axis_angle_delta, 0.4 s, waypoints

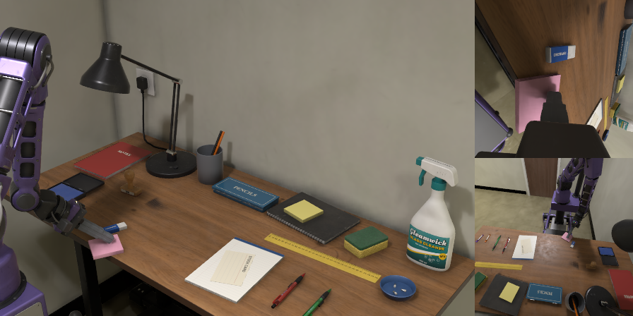R 383 85 26, 64 -34 -69, 62 -32 72, 0. Camera -397 -1036 912, 67 59 -45, 65 -76 -2

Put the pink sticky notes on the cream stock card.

position: -0.3 0.4 -0.1; rotation: -0.52 -0.86 -0.02 0.3
